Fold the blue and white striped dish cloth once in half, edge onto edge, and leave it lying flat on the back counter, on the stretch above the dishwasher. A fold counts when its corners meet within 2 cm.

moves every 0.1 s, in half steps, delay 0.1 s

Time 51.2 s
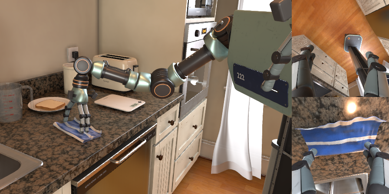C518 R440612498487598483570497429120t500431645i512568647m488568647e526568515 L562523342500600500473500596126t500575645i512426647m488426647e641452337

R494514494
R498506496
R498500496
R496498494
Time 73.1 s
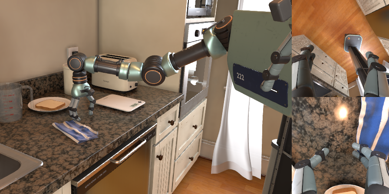C518 R444611530506600501437504422059t500462645i512537647m488539647e520558522 L562523342500600500473500596126t500575645i512426647m488426647e641452337

R524466495499500512500
R522472493500500508500
R518480491502500504500
hold
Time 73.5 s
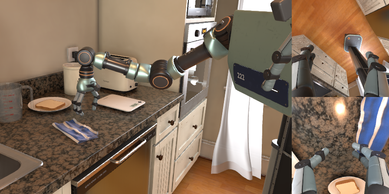C518 R448605528499600501437500422059t500462645i512537647m488538647e526563528 L562523343500600500473500596126t500575645i512426647m488426647e641452337

R504498498
R502498500
hold
Rt500502500i500497500m500497500
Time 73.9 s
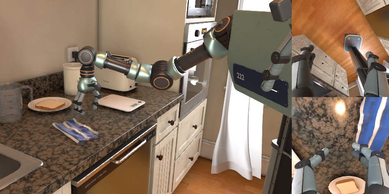C518 R448605528499600501437501422059t500462645i512537647m488538647e527563528 L562523342500600500473500596126t500575645i512426647m488426647e641452337

R496496496500498502500t500504500
R489496489500496502500t500503500i500497500m500497500
R477498483498494500500
R469500478498494500500t500505499i500495499m500495499
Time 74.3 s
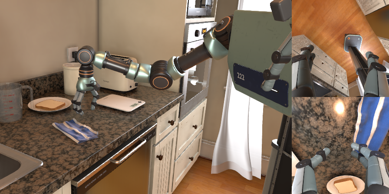C518 R445605526499600501439500421053t500465645i512535647m488535647e524562525 L562523343500600500473500596126t500575645i512426647m488426647e641452337

R465500476498492502500t500505500i500495500m500495500
R467502478500492502500i500495500m500495500
R469504478500492502500t500504500i500495500m500496500
R473506481498492502500t500504500i500495500m500495500
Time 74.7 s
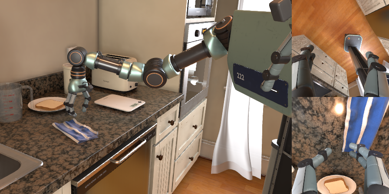C518 R437606521498600500444499417042t500470645i512529647m488530646e518557518 L562523342500600500473500596126t500575645i512426647m488426647e641452337

R477508485498492502500t500504500i500495500m500495500
R479510487498492502500t500504500i500495500m500495500
R487512489500494502500t500504500i500495500m500495500
R492514494t500504500i500495500m500496500
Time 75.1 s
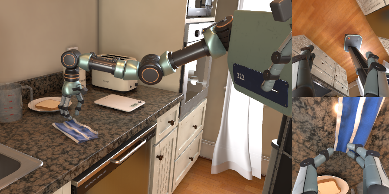C518 R433609518497600498449497414031t500475645i512523647m488524646e514553513 L562523342500600500473500596126t500575645i512426647m488426647e641452337

R498512498t500504500m500496500
R500508502t500502500m500498500
R504510506498500500500t500505499i500496499m500496499
R506514506t500501500i500499500m500499500
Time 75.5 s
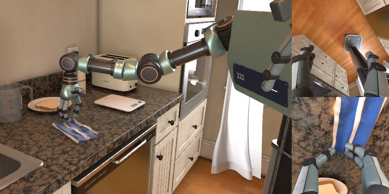C518 R432611518497600498449497414024t500479645i512519646m488520646e513553513 L562523342500600500473500596126t500575645i512426647m488426647e641452337

R506514506t500504499i500497499m500497499
R506512506498500498500t500499501i500501501m500500501
R506508504
R504504502498500500500m500501501
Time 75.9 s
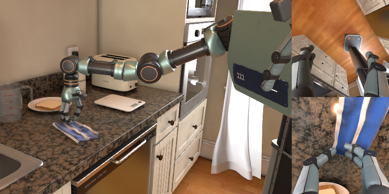C518 R433614520498600497449496414022t500480645i512519647m488519647e513552513 L562523343500600500473500596126t500575645i512426647m488426647e641452337

R502504498498500502500t500503499i500497499m500498499
Rt500507498i500494498m500495498
R502502498498500502500t500509497i500493498m500494498
R500502498m500495499
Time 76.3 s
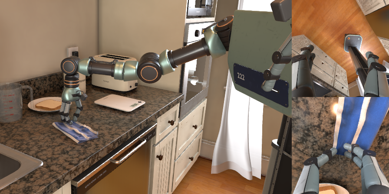C518 R433615519497600495449495414012t500486643i512514645m488515645e513553513 L562523342500600500473500596126t500575645i512426647m488426647e641452337

R500500498t500504499i500496499m500496499
R502498496498500502500m500497500
R502498498t500502500i500497500m500497500
R502496500500500500500i500498500
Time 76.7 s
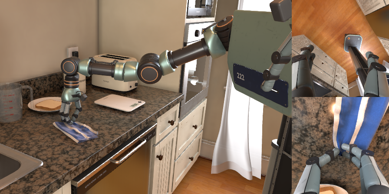C518 R432615519496600494449493414004t500490642i512510645m488511645e514553514 L562523342500600500473500596126t500575645i512426647m488426647e641452337

R504492502t500499501i500500501m500500501
R504484502502500498500t500494502i500506501m500505501
R506474500t500491503i500508502m500507502
R510466499502500500500t500492502i500508501m500507501
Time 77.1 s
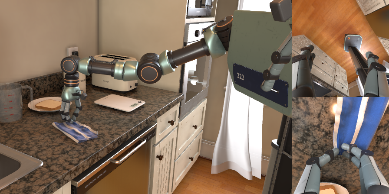C518 R432612519497600495449495414012t500485644i512514646m488515646e513553514 L562523343500600500473500596126t500575645i512426647m488426647e641452337

R514470493502504500500t500494501m500505501
R519476483502510500500i500503500
R528478463502518500500
R539480446502522500500
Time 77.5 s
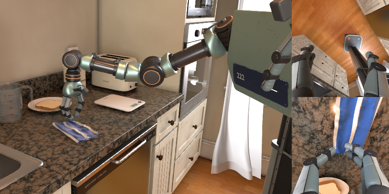C518 R436607515497600497443496418022t500480645i512519646m488519647e517558515 L562523343500600500473500596126t500575645i512426647m488426647e641452337

R545484434500524500500
R548488432500522500500
R548494432502522500500
R548500432502520500500
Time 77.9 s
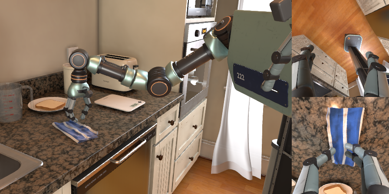C518 R446605500496600499429497429023t500479645i512519646m488519647e524568511 L562523342500600500473500596126t500575645i512426647m488426647e641452337

R547504434500522502500
R543506440500522502500
R534506454500518500500
R521504473500512500500
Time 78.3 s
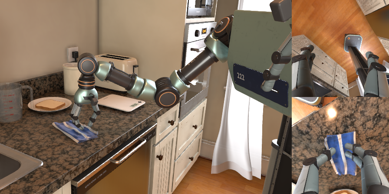C518 R455606488495600500419496441023t500479645i512519646m488519647e530575504 L562523342500600500473500596126t500575645i512426647m488426647e641452337

R511502489500508500500
hold
hold
hold
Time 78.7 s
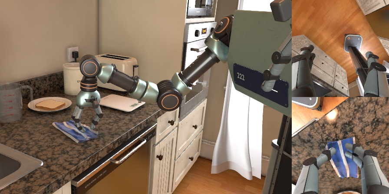C518 R456606486495600501417496444023t500479645i512519646m488519647e531576503 L562523342500600500473500596126t500575645i512426647m488426647e641452337

hold
R502498500
R502500500500498500500
R502500500500494500500
R502502502500490500500
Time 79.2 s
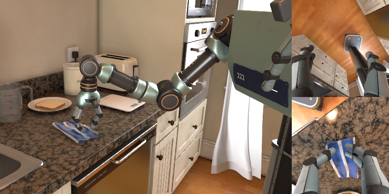C518 R456607486495600501419496442023t500479645i512519646m488519647e531576503 L562523342500600500473500596126t500575645i512426647m488426647e641452337

R504504502498486500500
R506508506498488500500
R505510510
R505512512
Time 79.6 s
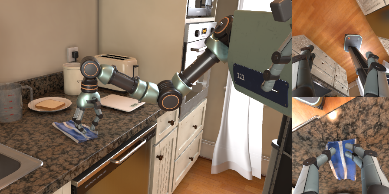C518 R456608487495600499423496436023t500479645i512519646m488519647e532577505 L562523342500600500473500596126t500575645i512426647m488426647e641452337

R507512512
R511510513
R515508513
R515508511
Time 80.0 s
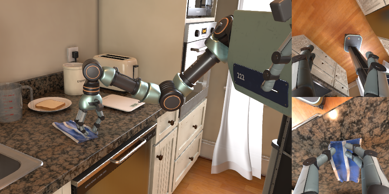C518 R458611489495600499423496436023t500479645i512519646m488519647e534578508 L562523342500600500473500596126t500575645i512426647m488426647e641452337

R513508511
R513510511
R512512509
R510512507
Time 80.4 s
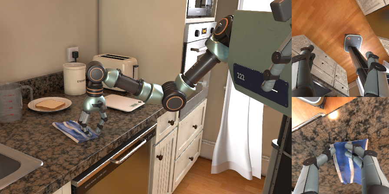C518 R461614491495600499423496436023t500479645i512519646m488519647e537580510 L562523342500600500473500596126t500575645i512426647m488426647e641452337

R506508504
R502504502t500502500i500499500m500498500
Rt500505499i500496499m500495499
R500504500t500508498i500494499m500493498
